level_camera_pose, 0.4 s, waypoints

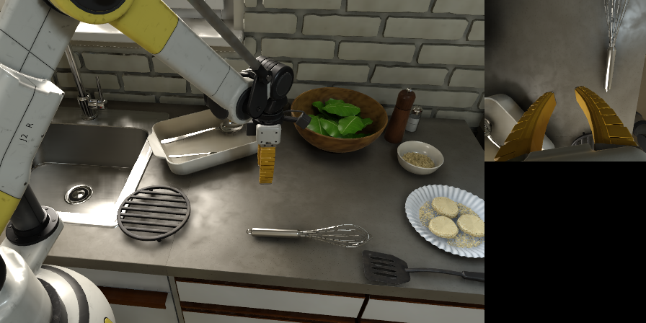R 55 617 671, 0 100 1, 2 1 -100, 40. Camera 1620, 0 65 76, 100 0 0
R514654418500600501502501400040

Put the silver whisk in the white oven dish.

R525656397500600500502500400040
